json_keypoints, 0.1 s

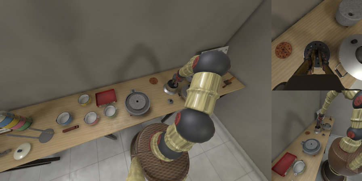R 598 -339 139, 36 -22 -91, -52 -85 0, 13. Head -9 57. Camera 47 177 943, 53 -8 -84, -15 -99 0
{"arm": {"points": [555.4, -312.8, 248.4, 607.0, -324.8, 139.5, 589.7, -353.0, 139.4]}, "head": [-0.149, 1.001]}

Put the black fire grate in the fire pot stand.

{"arm": {"points": [554.6, -312.4, 243.4, 602.9, -329.9, 134.5, 592.5, -347.0, 134.4]}}
